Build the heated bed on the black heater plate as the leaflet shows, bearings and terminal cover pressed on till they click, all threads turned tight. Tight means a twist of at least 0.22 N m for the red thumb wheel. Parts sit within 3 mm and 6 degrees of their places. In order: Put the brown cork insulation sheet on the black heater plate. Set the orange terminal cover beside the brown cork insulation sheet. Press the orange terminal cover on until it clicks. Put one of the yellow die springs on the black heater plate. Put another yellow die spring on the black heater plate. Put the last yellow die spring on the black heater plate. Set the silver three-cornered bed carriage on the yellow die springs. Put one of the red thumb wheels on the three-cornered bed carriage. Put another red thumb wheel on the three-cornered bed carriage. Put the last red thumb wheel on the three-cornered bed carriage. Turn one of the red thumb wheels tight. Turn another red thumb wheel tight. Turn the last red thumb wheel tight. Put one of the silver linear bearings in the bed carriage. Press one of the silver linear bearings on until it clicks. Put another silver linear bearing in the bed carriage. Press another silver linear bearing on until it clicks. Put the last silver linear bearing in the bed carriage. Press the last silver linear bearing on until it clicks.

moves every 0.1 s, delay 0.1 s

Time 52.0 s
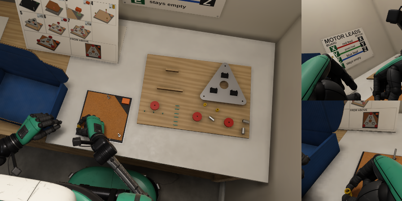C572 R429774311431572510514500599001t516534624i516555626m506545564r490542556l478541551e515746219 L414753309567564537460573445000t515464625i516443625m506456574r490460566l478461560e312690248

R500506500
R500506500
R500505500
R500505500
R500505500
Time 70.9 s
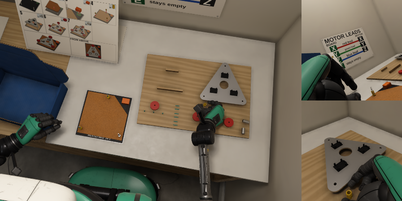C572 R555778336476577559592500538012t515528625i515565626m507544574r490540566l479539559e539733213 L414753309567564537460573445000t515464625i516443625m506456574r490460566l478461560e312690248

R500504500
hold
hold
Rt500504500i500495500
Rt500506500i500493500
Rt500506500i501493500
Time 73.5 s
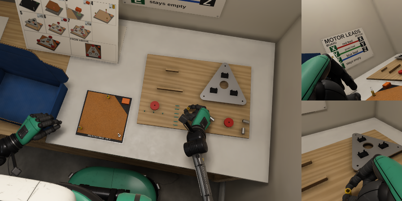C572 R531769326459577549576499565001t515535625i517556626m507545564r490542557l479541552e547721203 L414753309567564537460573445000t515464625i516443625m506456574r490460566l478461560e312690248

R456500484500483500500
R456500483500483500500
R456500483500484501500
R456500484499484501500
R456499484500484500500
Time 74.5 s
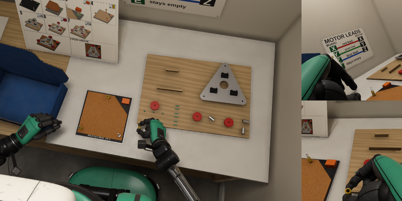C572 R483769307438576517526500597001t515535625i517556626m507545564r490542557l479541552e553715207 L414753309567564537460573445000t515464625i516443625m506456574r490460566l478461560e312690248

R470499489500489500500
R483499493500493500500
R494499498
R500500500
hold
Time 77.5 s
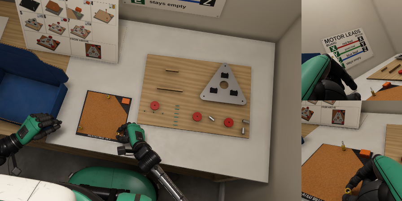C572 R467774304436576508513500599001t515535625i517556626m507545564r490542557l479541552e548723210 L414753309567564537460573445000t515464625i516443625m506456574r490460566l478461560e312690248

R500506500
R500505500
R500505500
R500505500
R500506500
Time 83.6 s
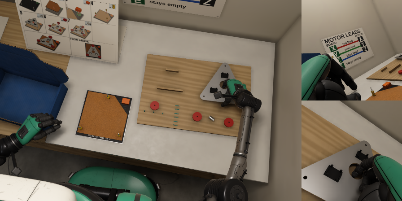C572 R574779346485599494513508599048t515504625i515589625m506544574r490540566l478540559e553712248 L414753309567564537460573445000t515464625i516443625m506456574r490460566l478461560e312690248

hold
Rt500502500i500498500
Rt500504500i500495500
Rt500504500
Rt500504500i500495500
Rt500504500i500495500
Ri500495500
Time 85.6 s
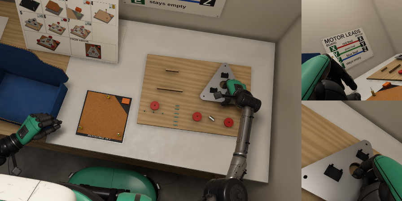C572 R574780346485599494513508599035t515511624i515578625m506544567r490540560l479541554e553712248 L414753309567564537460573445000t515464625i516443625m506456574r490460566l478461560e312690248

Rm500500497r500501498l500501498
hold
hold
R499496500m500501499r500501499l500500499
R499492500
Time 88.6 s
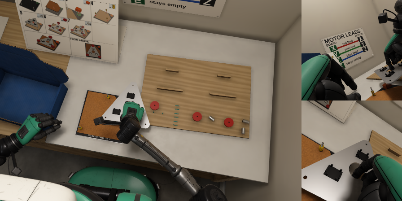C572 R473768318484599495518508598036t515511624i515578625m506545563r489543556l478542551e541729242 L414753309567564537460573445000t515464625i516443625m506456574r490460566l478461560e312690248

R461501489
R462503489
R464505489
R475505493
R488505496501501500500
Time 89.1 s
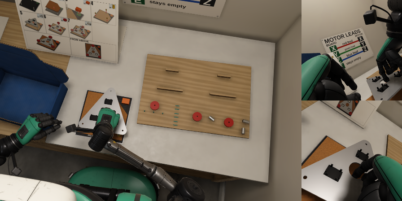C572 R451769312484599495518508598036t515511624i515578625m506545563r489543556l478542551e526738247 L414753309567564537460573445000t515464625i516443625m506456574r490460566l478461560e312690248

R496503498
hold
hold
hold
hold
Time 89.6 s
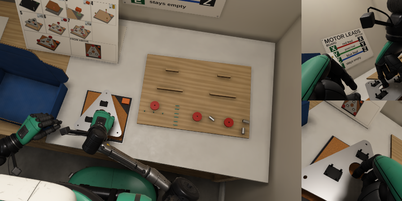C572 R448770311484599496519507598036t515511624i515578625m506545563r489543556l478542551e523740247 L414753309567564537460573445000t515464625i516443625m506456574r490460566l478461560e312690248

hold
hold
R501500500
hold
hold
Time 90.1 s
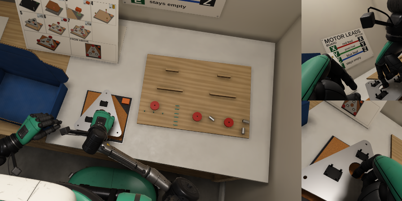C572 R448771311484599496519507598036t515511624i515578625m506545563r489543556l478542551e524740246 L414753309567564537460573445000t515464625i516443625m506456574r490460566l478461560e312690248

hold
R500500500
R500502499500500501500
R500503499500500502500
R501503499
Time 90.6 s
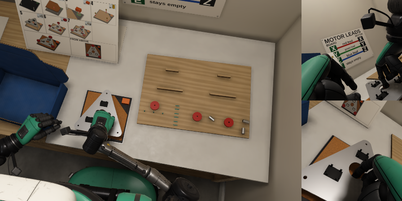C572 R448771311484599496519507598036t515511624i515578625m506545563r489543556l478542551e524740246 L414753309567564537460573445000t515464625i516443625m506456574r490460566l478461560e312690248

R501503500501500501500
R500503500e504498500
R500502500
R500501500
R500501500
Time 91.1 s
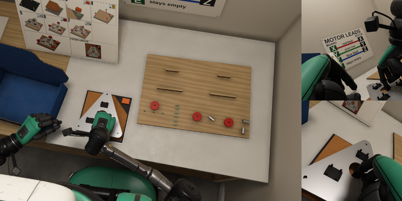C572 R448773311482598496519507598036t515511624i515578625m506545563r489543556l478542551e525739245 L414753309567564537460573445000t515464625i516443625m506456574r490460566l478461560e312690248

R500501500
R500501499
R500502499
R500502500
R500502500
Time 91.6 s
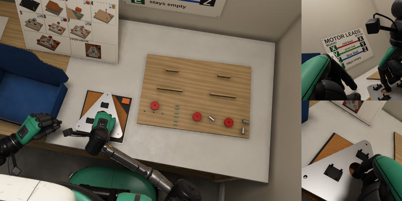C572 R448775311482598496519507598036t515511624i515578625m506545563r489543556l478542551e525739245 L414753309567564537460573445000t515464625i516443625m506456574r490460566l478461560e312690248

R500503500
R500504500
R500504500
R500504500
R500503500
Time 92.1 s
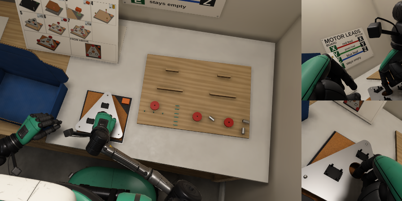C572 R448777311482598496518507598036t515511624i515578625m506545563r489543556l478542551e525740244 L414753309567564537460573445000t515464625i516443625m506456574r490460566l478461560e312690248

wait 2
R500500499t501508499i501492499
Rt500503500i500497500
R500500500t500499500i500501500
Rt500499500i500501500
Rt500498500i500502500
Rt500498500i500502500
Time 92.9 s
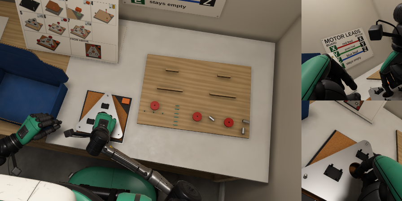C572 R448778311482598496518507598039t515509624i515580625m506545563r489543556l478542551e525740244 L414753309567564537460573445000t515464625i516443625m506456574r490460566l478461560e312690248

Rt500494500i500507500m500500502r500499501l500499501
Rt500495500i500508500m500499506
Rt500498500i500506500m500498507r500498506l501498505
Rm500499507r500499504l501499504
R500498500m500500505r500498507l501498504
R500489500m500500504l501499503
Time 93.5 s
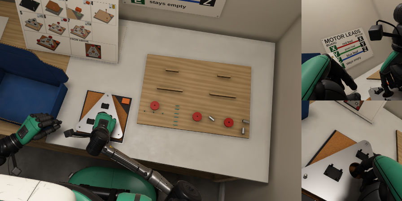C572 R448778311482598497518507598046t515504624i515588625m506543570r490541560l478540555e525740244 L414753309567564537460573445000t515464625i516443625m506456574r490460566l478461560e312690248

R502478500500500501500t500503500i500498500m500500503r500499505l501500504
R511472503501503503500t500509500i500492500
R521472506503507505500t500502500i500499500
R530480508505511507500t500506500i500494500m500500498r500500499l500500499
R535490509507513508500t500503500i500497500m500501500r501500500l500500501e526489480
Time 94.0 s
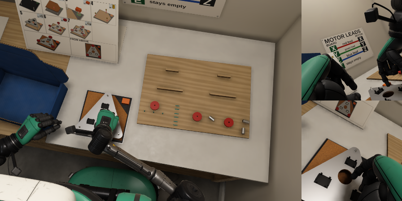C572 R452767313478598500523505597038t515510624i515583626m506543575r490540566l479539559e528738244 L414753309567564537460573445000t515464625i516443625m506456574r490460566l478461560e312690248

R538497510508514509500t500504500i500496500l500500501e527487477
R538499511507514509500t500503500i500496500m500500501l500500501e525486475
R540500511507514509500t500501500i500498500r499500500e522485475
R541500512507514509500t500505500i500494500m500500499r499500499l500500499e521483476
R542502511507514509500t500499500i500499500m500500499r499500500e519484477
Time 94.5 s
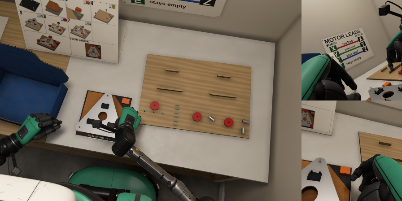C572 R472764319465592519546499589032t515514624i515578626m506544574r491540566l479539560e541731231 L414753309567564537460573445000t515464625i516443625m506456574r490460566l478461560e312690248

R541501511508514508500t500504500i500495500r500500499e516485479
R538502511508514508500t499500500i500501500m500500501r500500501
R535504510507514509500t500501500
R536508510507513508500
R537511510507512507500
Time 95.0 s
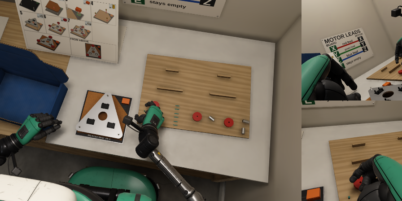C572 R492765326458581540567498574029t515517624i515576626m506544574r490540566l478539559e549724221 L414753309567564537460573445000t515464625i516443625m506456574r490460566l478461560e312690248

R533517509506511507500
R525520507505510506500
R513513503503507504500e494506495
R504504501e498501499
hold
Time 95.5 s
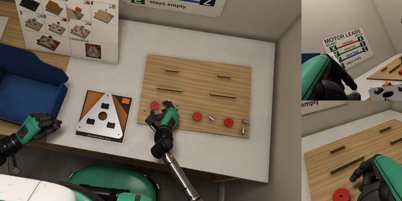C572 R506772330457572555579500561029t515517624i515577626m506544575r490540566l478539559e547725214 L414753309567564537460573445000t515464625i516443625m506456574r490460566l478461560e312690248

hold
R495505505
R491510511
R491512511
R494511508
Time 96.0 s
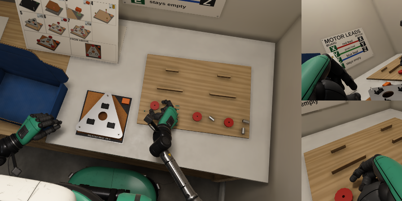C572 R505774333458571556580500560029t515517624i515577626m506544575r490540566l478539559e544728216 L414753309567564537460573445000t515464625i516443625m506456574r490460566l478461560e312690248

R497510503
R499508500
R500506499
R500504500
hold
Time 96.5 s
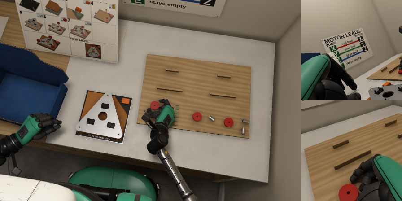C572 R503779335458571556580500560029t515517624i515577626m506544575r490540566l478539559e541732218 L414753309567564537460573445000t515464625i516443625m506456574r490460566l478461560e312690248

R500500500
Rt500503500i500497500
Rt500505500i500495500
Ri500494500
Rt500504500i500494500
Rt500504500i500494500
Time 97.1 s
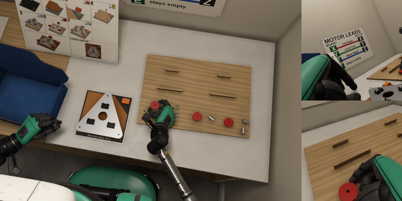C572 R503780335458571556580500560023t516520624i515572626m506544574r490540566l478539559e541732218 L414753309567564537460573445000t515464625i516443625m506456574r490460566l478461560e312690248

Rt499500500i500498500
Rt500505499i501495499m500500499r500500499
Rt500509498i501491497m500500497r500500497l501500498
Rt500512498i501488497
Rm500500497r500500497l501501497
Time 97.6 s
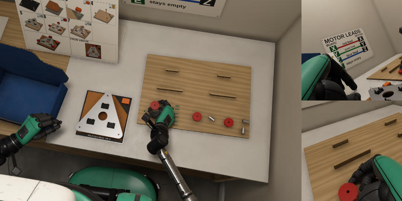C572 R503780335458572556580500560020t515521624i516569625m506544573r490540565l479539558e541732218 L414753309567564537460573445000t515464625i516443625m506456574r490460566l478461560e312690248

Rt501512498m500500497r500500497
Rm500500497r500500497l501500498
Rm500500497r500500497l500500498
R500498500t501508499i501492499m500500497r500500497l500500498
R498488500500499500500t500505499i500495499m500500497l500500498
R493477498500498500500r500501499l500501499
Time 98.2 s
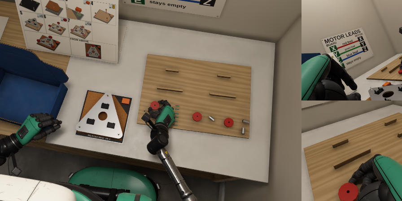C572 R503779335458571556580500560020t515522624i515570625m506544568r490540560l479540554e541732218 L414753309567564537460573445000t515464625i516443625m506456574r490460566l478461560e312690248

R480471494500495500500r500502500e509492503
R466472489500493500500i501495499e506496504
R461480488500491499500e500501504
R462490489500491500500m500500501e495505503
R460496489500491500500e491507502
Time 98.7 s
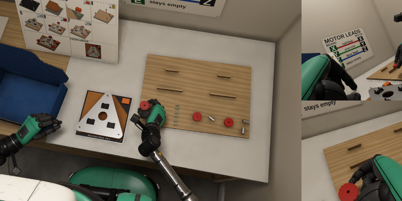C572 R491767330453572551574500568021t515521624i515570625m506544566r490541559l478541553e543730219 L414753309567564537460573445000t515464625i516443625m506456574r490460566l478461560e312690248

R457499487500491500500l500500501e488510502
R454499486500491501500e486512503
R453500485500491501500
R453500485500491500500
R453500486500490500500
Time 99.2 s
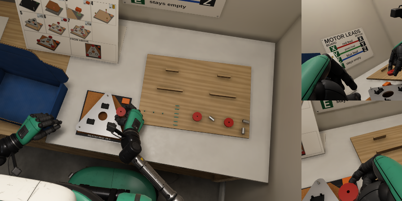C572 R468766323445571543562500579021t515521624i515570625m506544566r490541559l478541554e537735220 L414753309567564537460573445000t515464625i516443625m506456574r490460566l478461560e312690248

R453500486500490500500e481512507
R454500486500491500500e481511508
R458500487500491501500e482510507
R461501488500491501500e483509506
R461505488500492500500e481509506
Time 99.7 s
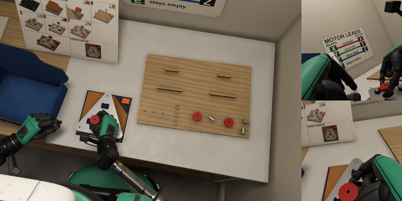C572 R443766315439572534548500588021t515521624i515570625m506544566r490541559l478541554e526742223 L414753309567564537460573445000t515464625i516443625m506456574r490460566l478461560e312690248

R462508488500493500500e480508505
R476507492
R492503497
hold
hold
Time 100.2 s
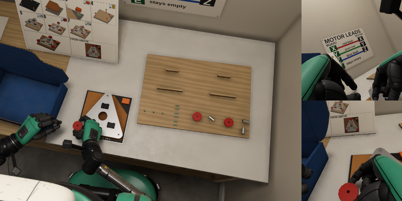C572 R428769311436571528540500592021t515521624i515570625m506544566r490541559l478541554e518745225 L414753309567564537460573445000t515464625i516443625m506456574r490460566l478461560e312690248

hold
R500499500
R500500500
R500502501
R500503501
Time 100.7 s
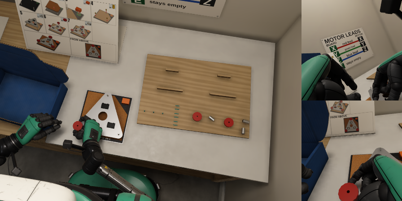C572 R429769311436571528540500592021t515521624i515570625m506544566r490541559l478541554e518745225 L414753309567564537460573445000t515464625i516443625m506456574r490460566l478461560e312690248

R500503500
hold
R500502500
R500502500
R500502500
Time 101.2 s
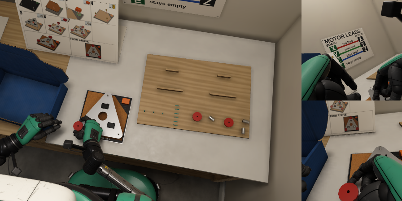C572 R428771311436571528540500592021t515521624i515570625m506544566r490541559l478541554e518745225 L414753309567564537460573445000t515464625i516443625m506456574r490460566l478461560e312690248

R500502500
R500503500
R500504500
R500505500
R500504500t500503500i500497500
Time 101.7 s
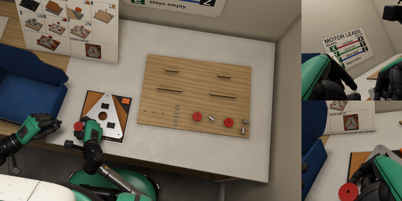C572 R428772311436571528540500592021t515521624i515570625m506544566r490541559l478541554e518746224 L414753309567564537460573445000t515464625i516443625m506456574r490460566l478461560e312690248

Rt501500500i500499500
Rt500499500i500501500
Rt500498500i500502500
Rt500497500i500502500
Ri500502500
Rt500499500i500503500m500500501r500500501l500500501
Rm500500504r500500502l500500502
Rm500500506l500500502
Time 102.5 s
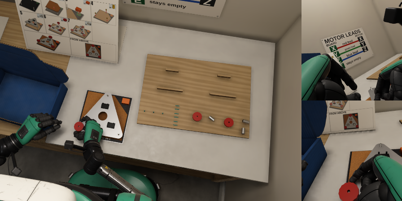C572 R428773311436571528540500592026t515518624i515574626m506544567r490541560l478541555e518746224 L414753309567564537460573445000t515464625i516443625m506456574r490460566l478461560e312690248

Rm500500505r500500502
Rm500500504r500500502l500500502
hold
Rr500500502
R504495498r500500502
R509487496l500499501
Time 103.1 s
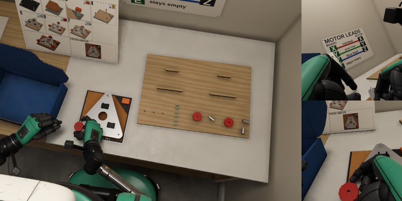C572 R429773311436571528540500592026t515518624i515575626m506544574r490541564l478541558e518745224 L414753309567564537460573445000t515464625i516443625m506456574r490460566l478461560e312690248

R521483496500503500500t500498500i500502500r500499501
R538484497501508500500r500499501l501499501e524489487
R547488498501511500500r500499501e526486482
R548494499501513500500e523486480
R547498499501513501500l500499501e520485480
